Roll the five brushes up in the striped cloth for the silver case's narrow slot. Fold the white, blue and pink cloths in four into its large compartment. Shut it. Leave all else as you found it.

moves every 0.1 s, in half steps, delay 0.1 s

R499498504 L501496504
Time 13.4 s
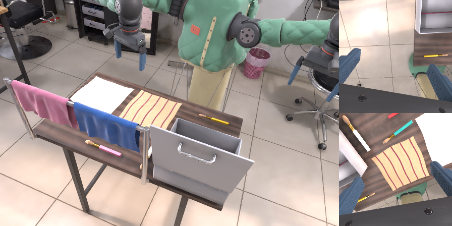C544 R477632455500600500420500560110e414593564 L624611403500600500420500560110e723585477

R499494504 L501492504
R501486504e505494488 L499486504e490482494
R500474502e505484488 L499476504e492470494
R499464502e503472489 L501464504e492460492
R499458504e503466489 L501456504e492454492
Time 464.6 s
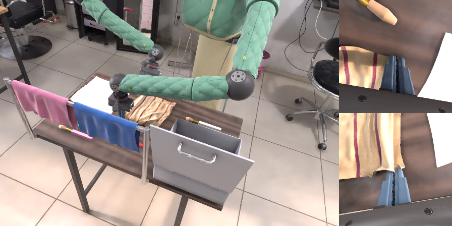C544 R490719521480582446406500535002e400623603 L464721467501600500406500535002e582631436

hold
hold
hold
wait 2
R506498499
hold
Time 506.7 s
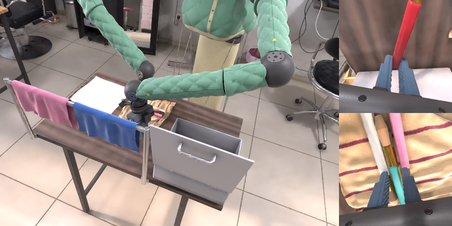C544 R490716487500600500465500406021e411591556 L495704427520597483566500575012e601602422

R499444502e495468505 L512480515498496500500e494492500
R499444504500502500500e495468505 L515478519500494500500e496490499
R493454506498510500500e489478515 L516476521500492500500
R488466511494520501500e487490522 L517480525500490500500
R482474519492528500500 L514486531500490500500
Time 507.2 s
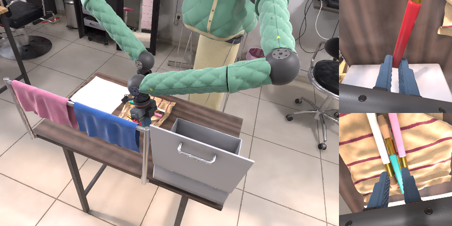C544 R489703488500600499460499408021e409582559 L499699431520597484562500579012e604599422

R476476529490532501500 L514492538500490500500
R471480540490534501500 L515496542500492500500
R469482547490534501500 L515496544500492500500
R467484550490534501500 L516498546500490500500
R467488550490534501500e476510566 L516498547502490500500
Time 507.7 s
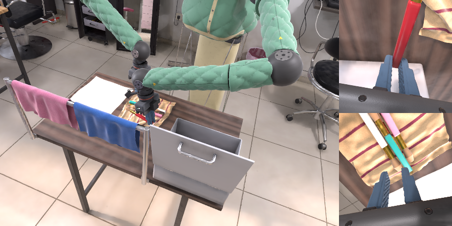C544 R482698496498599490435491424021e402582573 L502698441521597485555501584012e606600421

R471490547490534501500e479508561 L518498545501490498500
R474494544490534501500 L518498545500492500500
R477498541489534499500 L518500545500492500500
R478496536487534497500 L518496545500490500500
R482498534484532496500 L518498545500490500500
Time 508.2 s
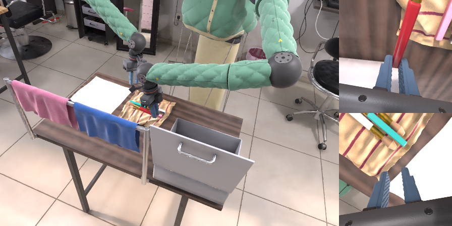C544 R475697507494598482416486447021e395585592 L506698451523597487548500587012e607602422

R483496531483530496500 L518498545500492500500e490506502
R484496533483530496500 L518498545500494500500e488506503
R483496531483530496500 L516500546500494500500
R485498531482532494500 L519506549502494500500
R487496528482532494500e499526560 L519508549
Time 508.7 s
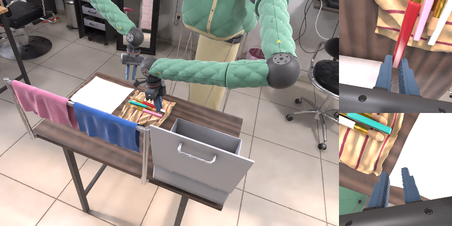C544 R469696516491594468404484479021e392592612 L510698465524597489541500591012e607604422

R489498528483530496500 L519510549500496500500
R492498525483530496500 L518512547500494500500
R493496522484530496500 L517516541500494500500
R497496519484528496500 L515516535500496500500
R500498516486524493500 L511514526500496500500
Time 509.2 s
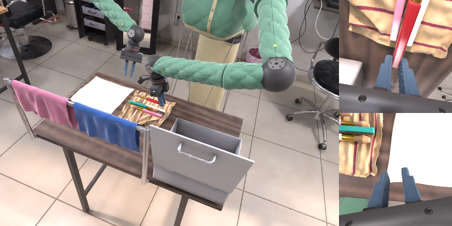C544 R466696522485590458401487506021e392600628 L514702476524596490537500593012e605609423

R500502516487524491500 L509514518
R501504512490520492500e503512518 L507516511
R502504510492518494500 L506518507500498502500
R504504507492514494500 L503516505
R504504507493512496500 L503516503
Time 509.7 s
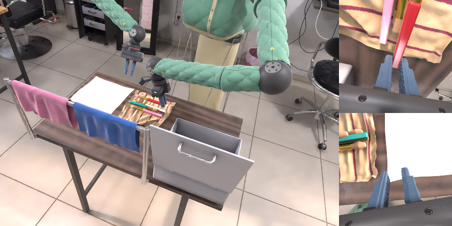C544 R465697526482586452404495527021e393605636 L516707480524597491535500594012e605613424

R503502505495510495500 L502514501
R505502505497508497500 L504510501
L504504501
hold
R502496500 L502498500
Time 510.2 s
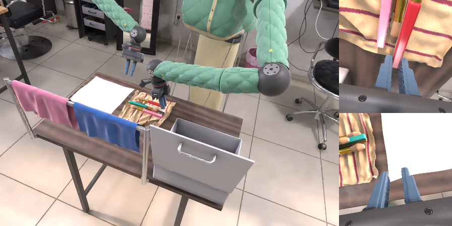C544 R466698527481585451406500535021e394608638 L516710481524597491535500594012e605615425

hold
hold
hold
R504498499
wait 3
R504496501 L502504501
L502512501e488504503
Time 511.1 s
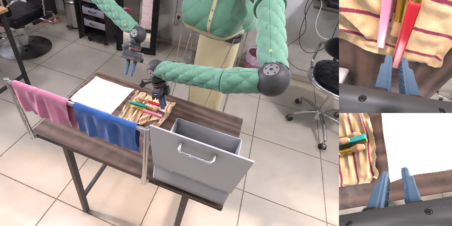C544 R466698527481585451406500535021e394608638 L516710481524597491535500594012e605615425

L505516503
R502498500 L503516503
L503514503
L502508501
hold
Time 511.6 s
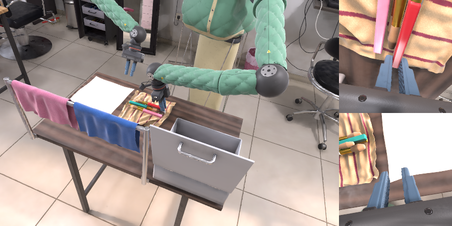C544 R466698527481585451406500535021e394608638 L516715481524597491535500594012e604617425

hold
hold
hold
hold
L502498500500500500510
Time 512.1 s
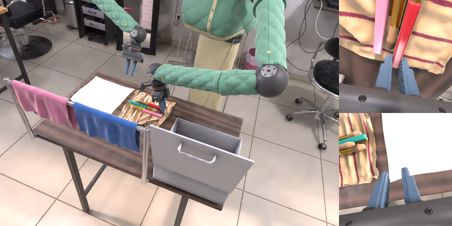C544 R466698527481585451406500535021e394608638 L516715481524597491535500594012e604617425

L502498501500500500508
hold
hold
hold
hold
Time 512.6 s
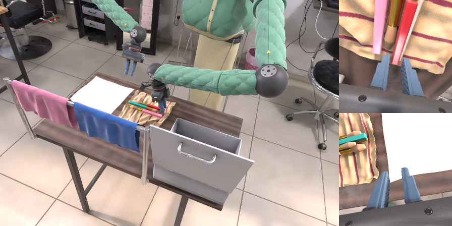C544 R466698527481585451406500535021e394608638 L516715481524597491535500594020e604617425

hold
hold
R506498499500500500511 L504480499500500500512
R508498498 L506460499
R510498498 L506450499
R512498499498500500500 L506452500
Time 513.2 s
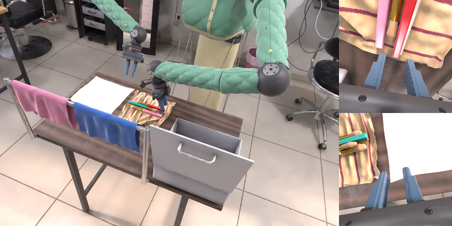C544 R466698526482585451406500535032e394608637 L516710481524597491535500594032e605615425

R514498497 L506464500495492505500
R516500496 L507474502492482510500
R517500494 L509480504491476515500
R519500495 L510480508490472517500e520502499
R519502495 L514484513488472518500e518504499
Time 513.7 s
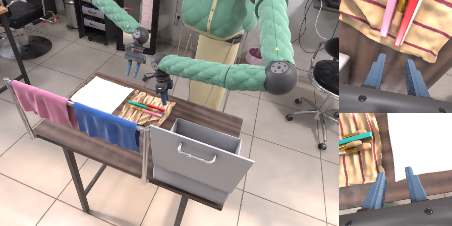C544 R469699525482585450406501535032e394610635 L517703481519598489525506597032e609612423

R519502495498500500500 L515486517488472518500e515510502
R517502494 L515488519488472518500e515512502
R515504494 L513490519488472518500
R516504496 L511494520488472518500
R517504496499500502500 L511496518490472517500
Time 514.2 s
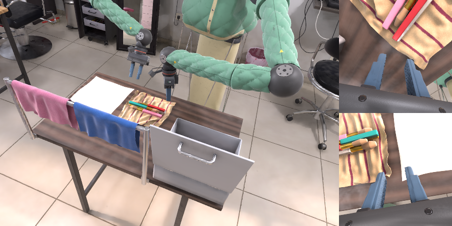C544 R474700524481584449406501535032e395613630 L521699486506598480494520598032e614614424

R517504496 L509496518490472519500
R517506496e502508475 L507498519490470519500
R516504496 L505498519490472519500
R516506496 L504500517493472520500
R516508496498500500500 L504502517493472520500
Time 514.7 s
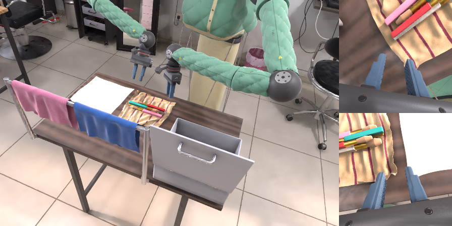C544 R478702522481584449406500535032e396616626 L522699491496596472465525590032e617621425

R516508496 L505502519493472520500e501530512
R516508496 L503502518490472519500
R516508496 L503502518490472519500
R516510496498500500500 L503504520491472521500
R514510498 L505504519491474521500
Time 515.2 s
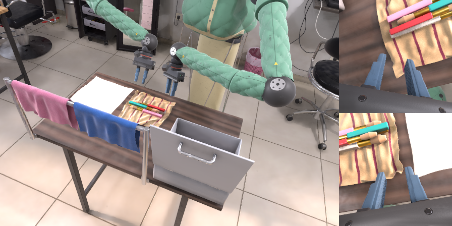C544 R481705521481583448406500535032e397620622 L522700495488592463438522576032e617630429

R514512498 L505506519491474521500
R514512498 L503506520493472520500e492538518
R514512498 L503510520494472518500e492538518
R512512499 L503512518496474517500e495536520
R510510499498500500500 L503518518496478517500
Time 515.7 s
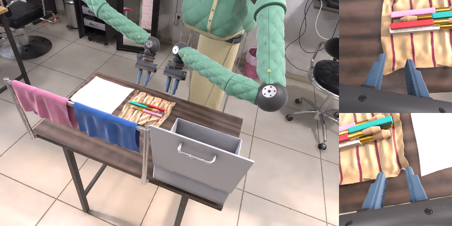C544 R484709521481583447406500535032e398624620 L522703500483586453418514556032e616641434

R510508499 L502522516498480515500
R510508499 L502526514497482513500
R510508498e502504485 L502526514499484513500
R508506498e502502485 L502522510499488511500
R506504499e501502489 L502518510498488509500
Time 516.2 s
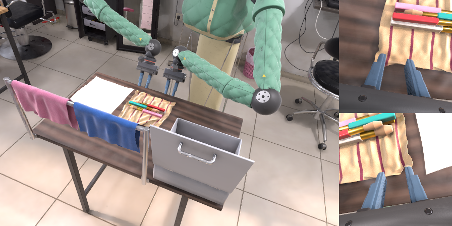C544 R486712520480582446406501535032e400627618 L522709504480583448409504541032e616652440

R504502501e502502493 L502514508500490506500
R504502501 L502510508499494504500
hold
L502500501500498502500
hold
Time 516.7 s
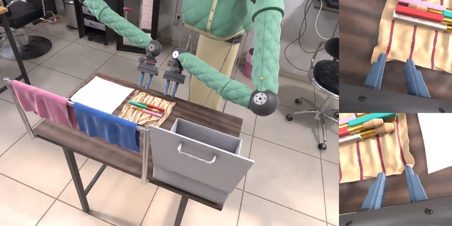C544 R487713520480582447406501535032e400627617 L522713506480582446407501535032e616656443

hold
hold
hold
R503502489 L501504489
R504506476 L503508479
R505514472 L504514474
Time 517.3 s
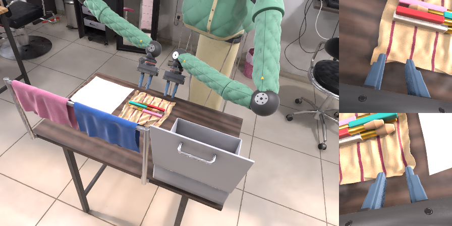C544 R487713519481582446406501535032e400628616 L522714504480582446406500535032e617656443

R504520474 L505520478e513488493
R503522487 L503522487
R501520498 L501520496
R502518501 L502518501
R502514501e504504491 L503514503
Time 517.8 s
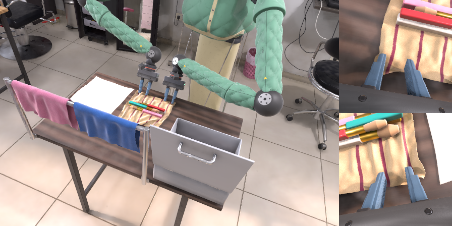C544 R487719514480582447406501535032e402631612 L522719500480582446406500535032e620655442

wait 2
R502502500
R502502500500500500500
R502502500500500500497 L502502501500500500497
R504502499500500500497 L502502501500500500497
R504502499500500500497 L500502502500500500497
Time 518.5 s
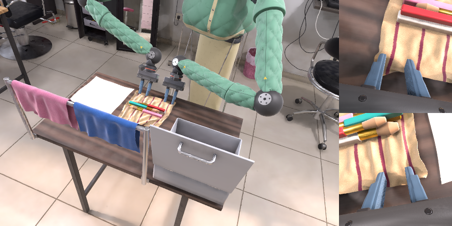C544 R487720514480582446406500535032e402631612 L522720500480582446406500535032e621656442

R504502501500500500497 L500502500500500500497
hold
R502502501500500500497 L502502500500500500497
hold
R502502500502500500497 L502502500500500500497
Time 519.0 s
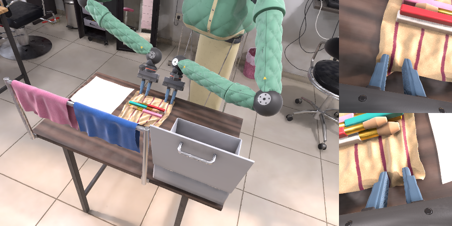C544 R487720514480582446406500535023e402632611 L522720501480582446406500535024e620656443

hold
R502502500500500500497 L504502499502500500497
hold
R500502502500500500497 L502502501500500500497
L502502501
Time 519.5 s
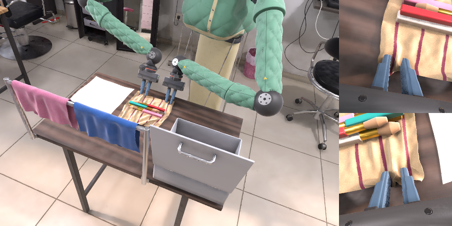C544 R487720514480582446406500535018e402632611 L522720500480582446406500535018e621656442

R500502502502500500497 L502502501500500500497
hold
R502502500500500500497 L502502500500500500497
hold
R500502502500500500497 L504502501500500500497
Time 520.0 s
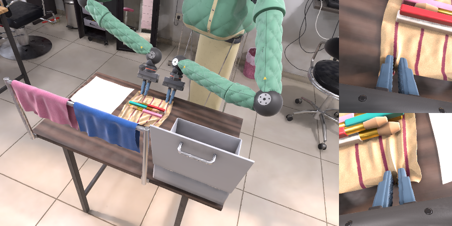C544 R487720514480582446406500535010e402632611 L522720501480582446406500535010e621656443

hold
R500502502502500501497 L504502499501500498497
hold
hold
hold
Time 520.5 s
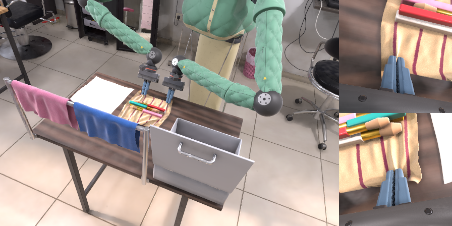C544 R488720514481582446406501535002e402632611 L522720501480582447406500535002e620656443

hold
R500504502500502502506 L504502501500500498506
L502502501
R500504502
R502504500 L500502500500500500500
hold
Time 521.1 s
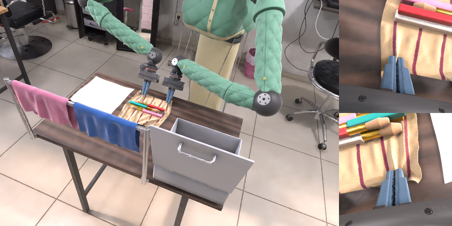C544 R488720514480581445406501535002e403633611 L521720501480582446406500535002e620656443

R504504501 L500502502
R504502501502500500500 L500502502
L500502502
R504502499 L499502502
hold
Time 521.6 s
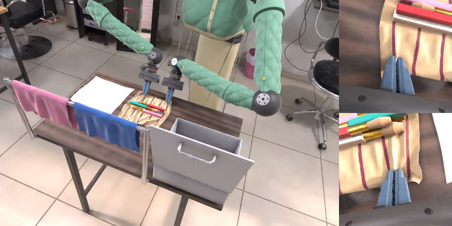C544 R489720514480582446407501535002e403633610 L521720501480582446406500535002e619656443

R504502501 L500502500
R504502501 L500502500e493496498
hold
L500502502
hold
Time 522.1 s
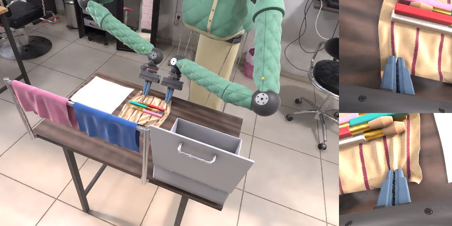C544 R489720513480582446407500535002e403633610 L520720501480582446406500535002e618656443

hold
hold
Le490488492
Le473470482
Le461456475
Le456450474
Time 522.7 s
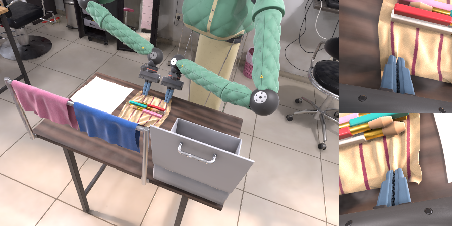C544 R489720513480582446407500536002e403634610 L520720501479582446406500535002e615654441

Le452446475
Le451448479
Le452448481
Le450446482
L502502500e448446484
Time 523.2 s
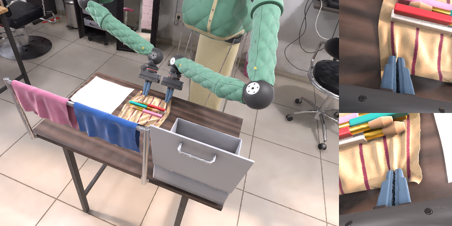C544 R489720513480582446407500535002e403633610 L520720502479582446406500535002e603640435

Le460456488
hold
hold
hold
hold
R502500501506500499500 L502500500504500499500
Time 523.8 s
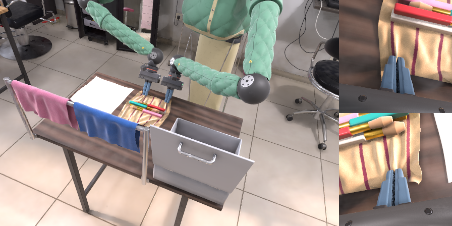C544 R489720513480582446407501535002e403633610 L520720501480582446406500535002e595632433

R502498501510500498500 L502498500509500496500
R502496500514500497500e494480477 L502496500513500495500
R502494500515500494500 L504494499515500494500
R504490501521500493500 L504490501519500493500
R504488501523500492500 L502488501523500492500e523474486
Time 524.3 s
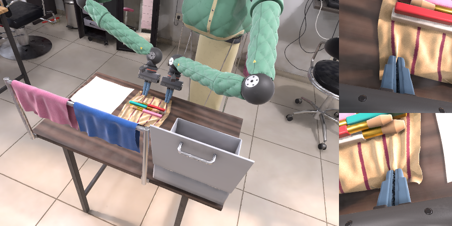C544 R489720513482587453406500535002e402630607 L520720501483587453406500535002e599631431

R502488501524500490500 L502488500525500492500
R500488500526500489500e494464467 L500488500527500491500
R502488501527500491500 L500490500526500489500
R502488500527500491500 L501488498526500489500
R502490500526500489500 L502488500527500491500
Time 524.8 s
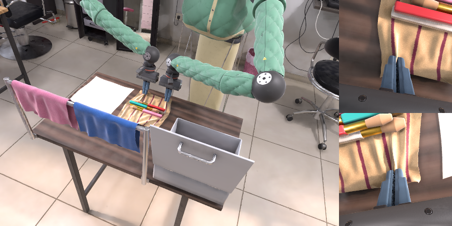C544 R490717514491597476407500536002e401623599 L520717501491597476406501535002e605625428

R501488498526500489500 L502488500527500491500
R501488498526500489500 L502490500526500489500e518482491
R500488498527500491500 L500490498526500489500e515482492
R500488500527500491500 L500490498527500491500e517484494
R501486496526500489500 L499486496527500491500e519490495
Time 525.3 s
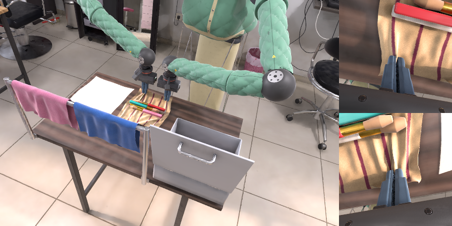C544 R489715513500600500406500535002e401618592 L520715501500600500406500535002e611621426

R499486496526500489500 L499484496526500489500e516494496
R499484494527500491500 L501484496526500489500e514496498
R498482492527500491500 L498482492525498492500e512494499
R498482490526500489500 L498482490525500492500
R498482490524500490500 L498482490526500489500
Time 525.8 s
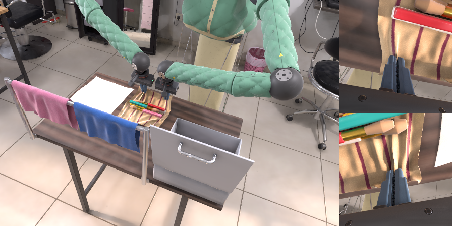C544 R489711511509597524407500536002e403614585 L519711499509597523406500535002e616618425

R497480488525500492500e512494460 L497482488526500489500
R495480487527498491500 L497482486526500489500
R494482485526500489500 L494482485525500492500
R493480481526500489500 L493482481527500491500
R493482479527500491500 L493484479526500489500
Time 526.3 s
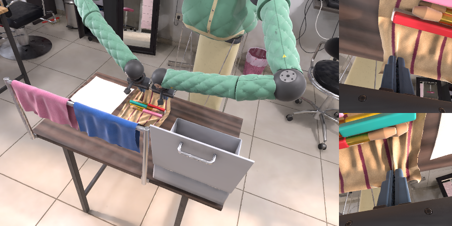C544 R487707507518587546407500536002e405613576 L518707495517587546406500535002e619618425

R492486475527500491500 L492486477526500489500
R489488474526500489500 L490488476524500490500
R488490470524500490500 L489490472524500490500
R488492470523500492500 L488492470525500492500e477514506
R489496472523498492500 L489496472523500492500e475520508
